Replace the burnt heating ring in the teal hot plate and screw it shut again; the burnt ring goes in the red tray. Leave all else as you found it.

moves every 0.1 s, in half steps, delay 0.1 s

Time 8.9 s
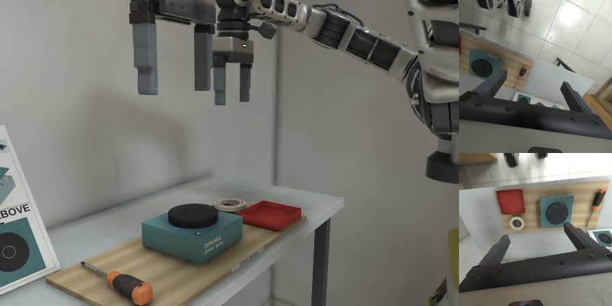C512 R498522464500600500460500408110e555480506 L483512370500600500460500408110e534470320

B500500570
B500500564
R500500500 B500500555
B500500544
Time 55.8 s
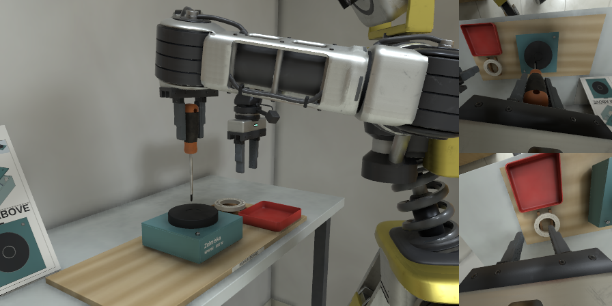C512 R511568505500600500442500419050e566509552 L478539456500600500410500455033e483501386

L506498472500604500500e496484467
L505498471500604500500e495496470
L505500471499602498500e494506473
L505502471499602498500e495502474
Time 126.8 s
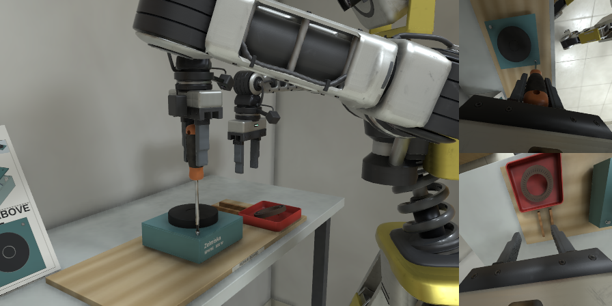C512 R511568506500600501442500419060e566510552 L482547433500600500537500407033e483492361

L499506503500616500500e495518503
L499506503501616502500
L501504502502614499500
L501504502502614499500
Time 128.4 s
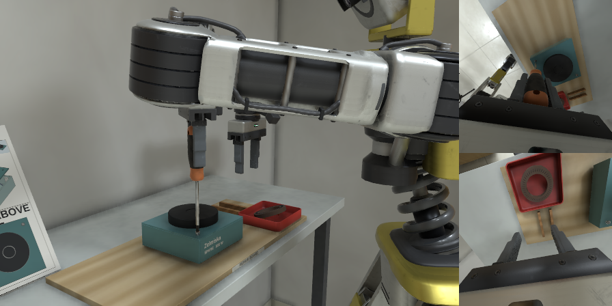C512 R511568506500600501442500419060e566510552 L483547433500600500496500600033e481504362

L499504498500616500500
L499502498500608500500e499510498
L499496498500566500500
L499490498500516500500
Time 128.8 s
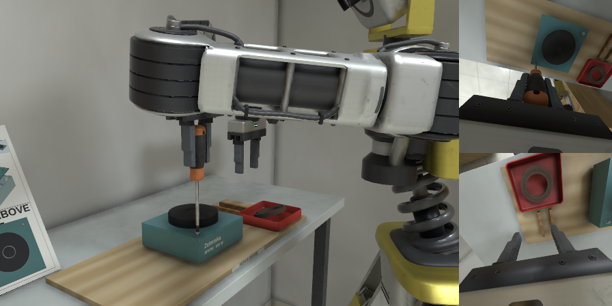C512 R511568506500600501442500419060e566509552 L483547433500600500568500573033e481506362

L500490500500456500500
L501494502500408500500e502486499
L501498502500390500500
L501500502500388500500
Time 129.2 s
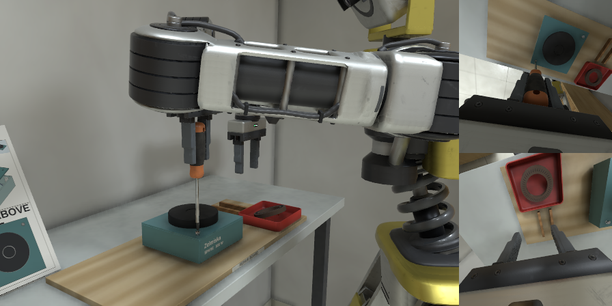C512 R511568506500600501442500419060e566510552 L483546433500600500532500595033e481504362

L501500502500386500500e502488499
L499498503498386501500
L499498503497386499500
L499500503500386500500e502488499
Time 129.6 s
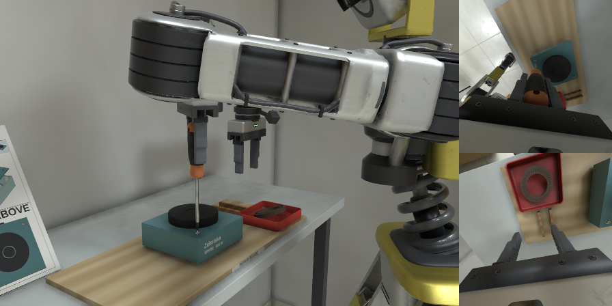C512 R511568506500600501442500419060e566510552 L483545434500600500449500586033e481501363

L498500501500386500500
L500500500500386500500e503482498
L498500501500386500500
L498500501500386500500
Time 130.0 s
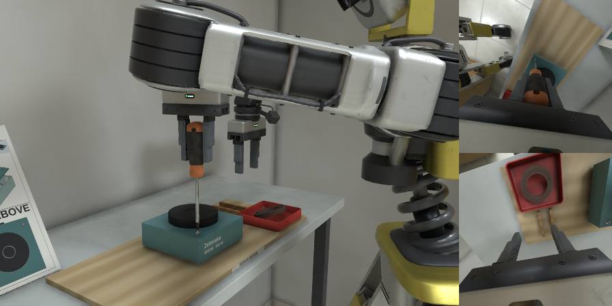C512 R511568506500600501442500419060e566510552 L483546434500600500401500516033e482498362

L497500499500386500500
L499500498499386498500e504480500
L499498498499386498500
L497498499500386500500
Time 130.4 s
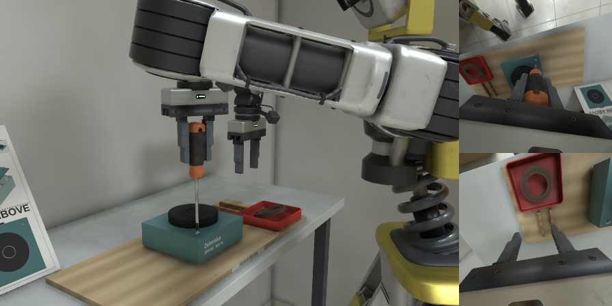C512 R511568506500600501442500419060e566510552 L482546434500600500424500435033e483495362

L499500498500386500500
L499500498500386500500e506480498
L499500498498386501500
L500498500500386500500
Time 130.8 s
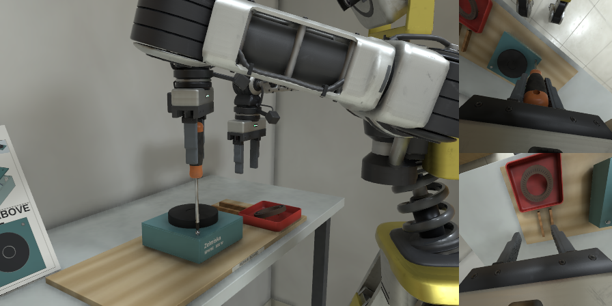C512 R511568506500600501442500419060e566510552 L482546433500600500501500400033e484491361

L502500499500386500500
L501502497500394500500e507478500
L502508499500436500500
L500512500500478500500
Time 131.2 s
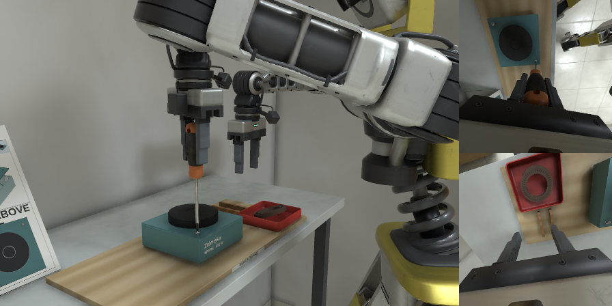C512 R511568506500600501442500419060e566510552 L482546433500600500572500430033e485487361

hold
hold
hold
L498504501501548502500
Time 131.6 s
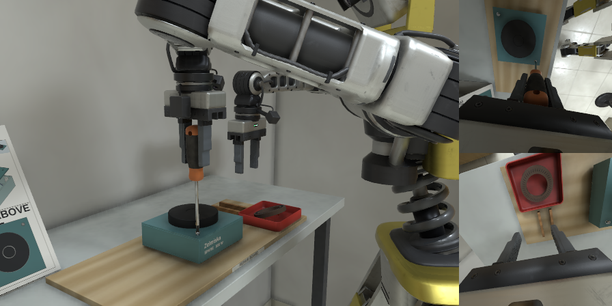C512 R511568506500600501442500419060e566510552 L482547433500600500575500433033e485488361

L499504503501596502500
L499504503500614500500e494520502
L498504501502616499500
L498504501502616499500
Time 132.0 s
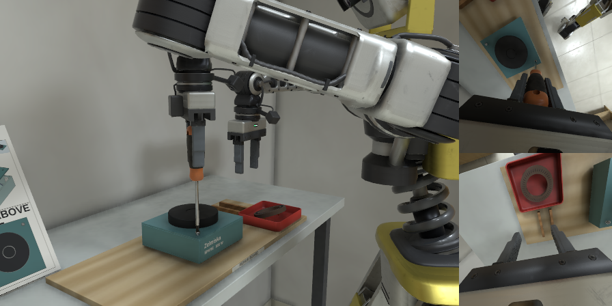C512 R511568506500600501442500419060e566510552 L482547433500600500506500400033e483492361

L499504503503616501500e495518503
L501504502501616502500
L501504502501618502500
L501504502502618499500e496518500
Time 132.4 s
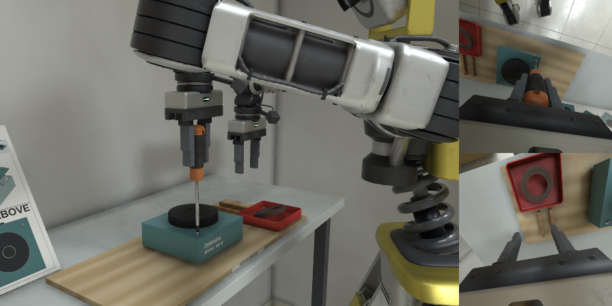C512 R511568506500600501442500419060e566510552 L483547434500600500427500431033e482496362

L501504502502616499500
L501504502500616500500
L501504502503616501500e497514499
L500504500502616499500
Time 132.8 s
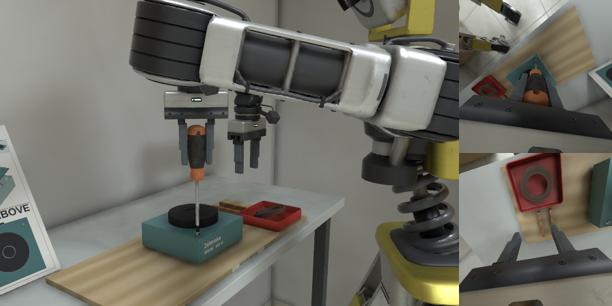C512 R511568506500600501442500419060e566510552 L483547434500600500401500511033e482499362

L502504499502616499500
L502504499503616501500
L501504497503618501500e499512498
L499504498500618500500
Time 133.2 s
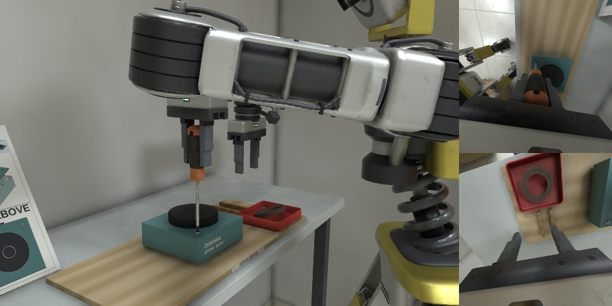C512 R511568506500600501442500419060e566510552 L483547433500600500444500583033e481502362

L499504498500616500500
L499504498500616500500e498512501
L499504498503616501500
L499504498503616501500
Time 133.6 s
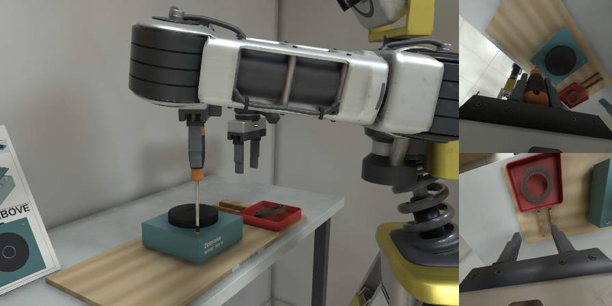C512 R511568506500600501442500419060e566510552 L483547433500600500528500596033e481504362

L497504499500608500500e499508498
L498498501500568500500
L498490501500518500500
L500490500500458500500
